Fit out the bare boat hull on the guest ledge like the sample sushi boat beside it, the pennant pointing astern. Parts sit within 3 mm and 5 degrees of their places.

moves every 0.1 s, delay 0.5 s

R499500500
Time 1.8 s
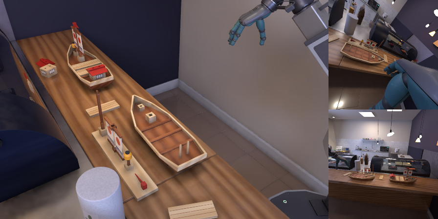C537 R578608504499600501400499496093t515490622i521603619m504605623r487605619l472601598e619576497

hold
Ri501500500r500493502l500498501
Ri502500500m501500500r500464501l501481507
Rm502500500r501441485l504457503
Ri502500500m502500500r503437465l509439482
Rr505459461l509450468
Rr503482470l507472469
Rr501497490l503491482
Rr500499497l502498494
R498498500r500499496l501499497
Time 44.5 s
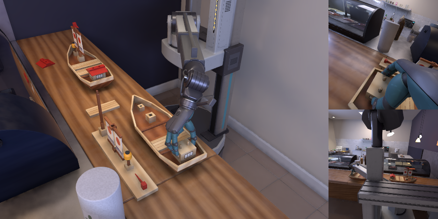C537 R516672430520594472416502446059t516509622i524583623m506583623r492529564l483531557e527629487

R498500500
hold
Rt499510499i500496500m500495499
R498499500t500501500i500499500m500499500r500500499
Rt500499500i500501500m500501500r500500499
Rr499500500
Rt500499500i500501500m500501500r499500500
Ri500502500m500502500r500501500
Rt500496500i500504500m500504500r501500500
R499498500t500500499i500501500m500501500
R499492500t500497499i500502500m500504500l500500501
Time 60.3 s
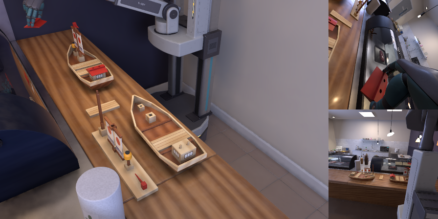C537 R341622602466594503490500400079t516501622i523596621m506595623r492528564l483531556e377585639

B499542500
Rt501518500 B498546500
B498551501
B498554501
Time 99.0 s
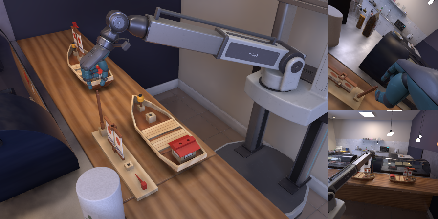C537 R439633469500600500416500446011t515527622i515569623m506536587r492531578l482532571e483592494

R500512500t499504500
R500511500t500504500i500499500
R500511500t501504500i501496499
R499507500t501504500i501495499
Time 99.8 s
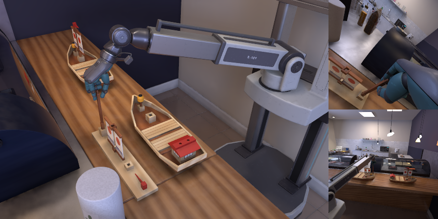C537 R440645469499600499416499446000t515537622i515564623m506536587r492531578l482532571e484603495

Rt502517493i503484496m500498496
Rt501516494i502485496m500498496r500499496l502499496
Rm500498496r500499496l502499496
Rt502516493m500498496r500499496
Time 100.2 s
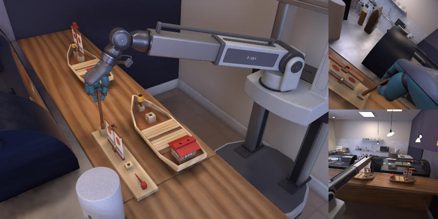C537 R440647469499600499416499446000t515539623i516562622m506536587r492531578l482532571e484605495

Rt502518493i503484496m500498496r500499496l501499496
R500499500m501498496r500499496l501500496
R500492500
R500484500t502519492m501499496r500499496l500500498
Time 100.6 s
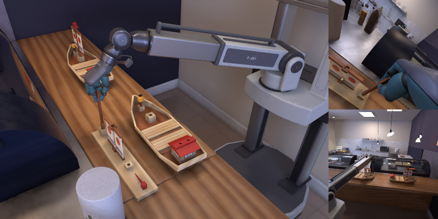C537 R440647469499600499416499446000t516542621i516561622m506536584r492530575l483531566e484605495

R499477500
R501474500i501486496m500499496r500499496l500500498
R510471502
R521471505t502519491m500499496r500500497l500501499
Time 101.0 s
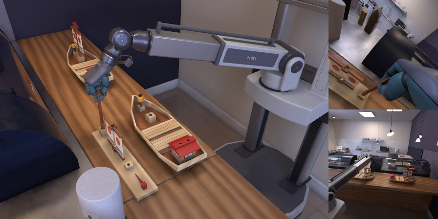C537 R440647469499600499416499446000t516541622i517561622m506535582r492529571l484530561e484605495

R533474508500500499500
R542479510m500499496r500501497l500501500
R546485511m500499496
R547489512501501499500
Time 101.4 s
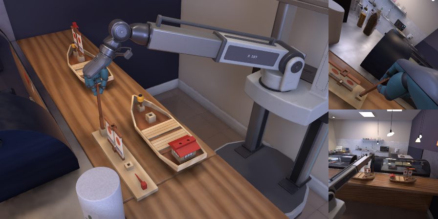C537 R440638469499600499416499446000t516541622i517560622m507535580r492528568l484530559e484597495

R548494512m500499496
R548497512
R546502511m500499496
R541508509
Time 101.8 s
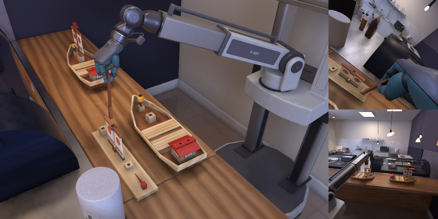C537 R453628472499600499416499446000t516541622i516560622m507534577r492528565l483531557e497588498

R529513506
R515514504
R505510502
hold
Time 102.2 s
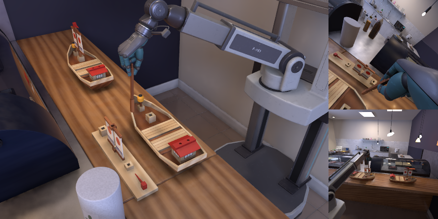C537 R474624477499600500415499447000t516542622i516560622m506533573r492529564l483531557e517586502

hold
hold
R499500499500501499500
R499500499501501499500
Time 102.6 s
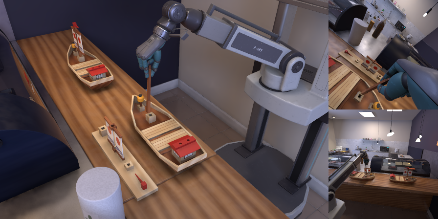C537 R487629480499600500415499447000t516542622i516560622m507533571r492529564l483531557e529591505

R499501500501501498500
R499501500
R499501500501500498500
R499500499501500498500
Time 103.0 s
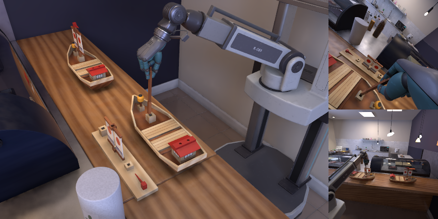C537 R487630480500600500415500447000t516542622i516560622m507533571r492529564l483531557e530592505

R498500499501501498500
R499501500
R499503500
R498504500500500499500
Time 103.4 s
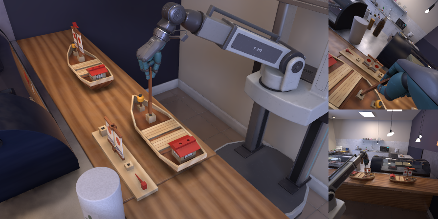C537 R487630480502600501415502448000t516542622i516560622m507533571r492529564l483531557e529591505

R497505500
R498505500t503520490
R498504500
R498504500
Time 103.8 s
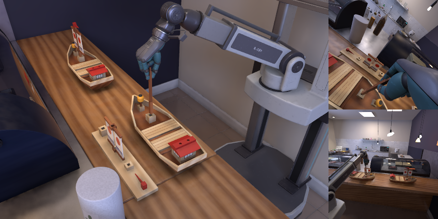C537 R487630480504600502414505449000t516542622i516560622m507533571r492529564l483531557e528591504

R499504500
R500505500
R500505500
R499506500
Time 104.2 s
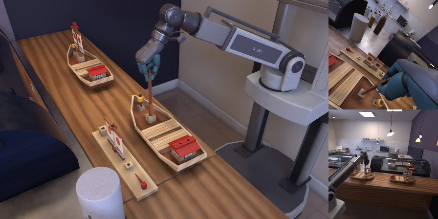C537 R487632480505600502414505449000t516542622i516560622m507533571r492529564l483531557e527592504

R499506499
R499506499
R499506500
R499506500
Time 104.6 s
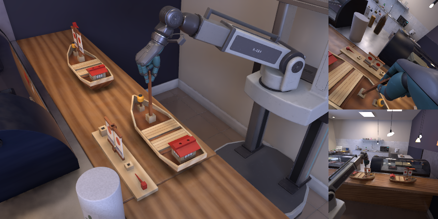C537 R487634480505600502414505449000t516542622i516561622m507533571r492529564l483531557e527594504

R499505500
R499504500
R499504500
R500504500
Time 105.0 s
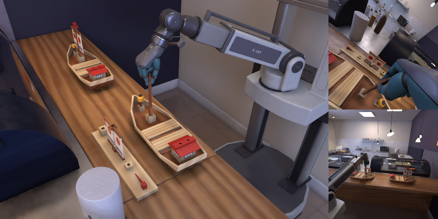C537 R486636480505600502414505449000t516542622i516561622m507533571r492529564l483531557e527596504

R500503500
hold
hold
Rt502511495i501492498
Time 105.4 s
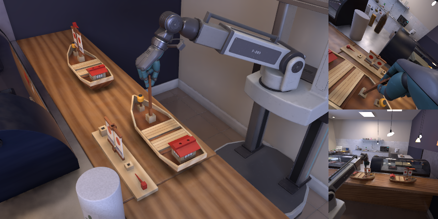C537 R486638480505600502414505449000t516542622i516561622m507533571r492529564l483531557e527597504

R499500500t500501500i500499500r500500499
Rt500499500i500501500r500499500
Rr499500500
Rt500500499i500501500r500501500
Rt500499499i500501500r500501500
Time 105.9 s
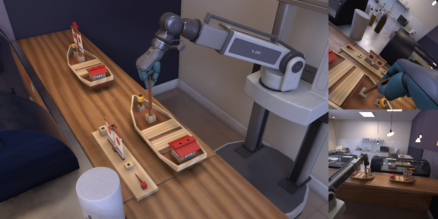C537 R487639480505600502414505449000t516542622i516561622m507533571r492529564l483531557e527598504

Rt500496500i499504501
R499495499r500500499
R499487499t500491500i499506500m500502505r500500504l499501504
R499475500t500489500i500507500m500501510r500499506l500500508
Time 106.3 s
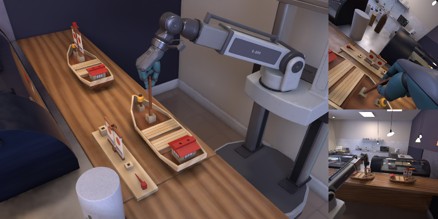C537 R486639480505600502414505449000t515540622i516562622m507533570r492528565l483531557e527598504

R499465500t500487500i500510500m500500510r499502510l500500510
R493463494t500487500i500511500m500502509r499501505l500500506
R483468483500500501500t500487500i500511500r499501503l499501504
R474480472500499501500t500490500i500509499m500502504r500501503l500501502
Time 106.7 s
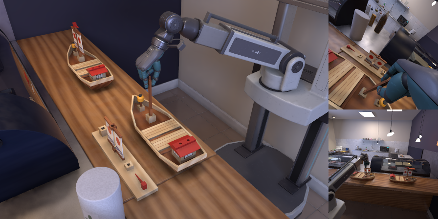C537 R486638480505600502414505449000t515536622i515566623m507533570r492529565l483531557e527598504

R468495465500499501500i500505500m500501503r500501503l500501502
R466507463499499501500t500497500i500501500l500501502
R466514464499499502500i500499500m500501502r500501502l500500503
R468520466499499502500l500500503
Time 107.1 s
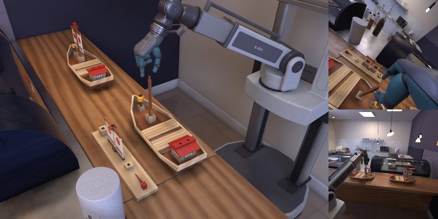C537 R485623479505600502414505449019t515522622i515577623m507534582r492530574l482531566e525586503

R470526467499499502500
R473532470499499502500
R475537474499499502500
R480541480
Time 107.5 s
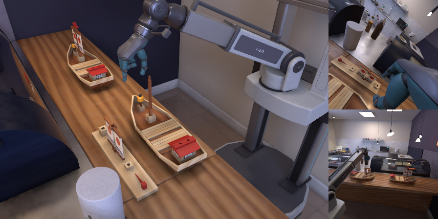C537 R471622464504600502415504447030t515514622i515583623m507536585r492531577l482532568e513582491

R487542486
R493538492499500501500
R496528496
R498517499
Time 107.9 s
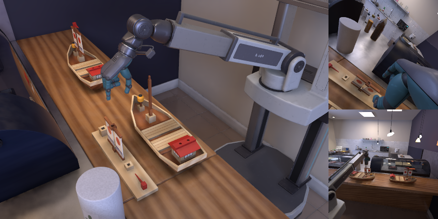C537 R459633451502600501416502446031t515514622i515582623m507537586r492532579l482532570e501590479

R500507500
hold
hold
hold
